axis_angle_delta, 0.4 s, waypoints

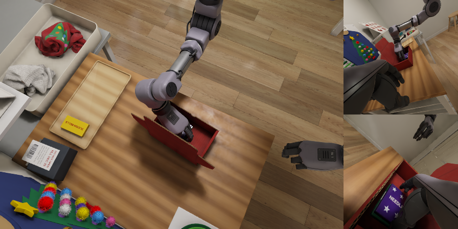R 454 -143 28, 14 2 -99, 12 99 3, 96, tips 15 -9 124, 26 104 125, 5 103 125, -11 40 66, -27 38 59. L 392 235 153, 4 -13 -99, -29 95 -14, 31, tips 15 -23 125, 23 -70 125, 5 -70 125, -11 -40 66, -27 -38 59. Base. Camera 670 -23 890, -29 -18 -94, -46 89 -3

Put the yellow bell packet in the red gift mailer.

right position: -0.1 -0.6 7.1; thumb: 0.0 0.0 0.0; index: 0.0 -0.1 0.0; middle: 0.0 0.0 0.0; ring: 0.0 0.0 0.0; little: 0.0 0.0 0.0
left position: 0.0 0.0 0.0; gripper: 3.2; thumb: 0.0 0.0 0.0; index: 0.0 0.0 0.0; middle: 0.0 0.1 0.0; ring: 0.0 0.0 0.1; little: 0.0 0.0 0.0
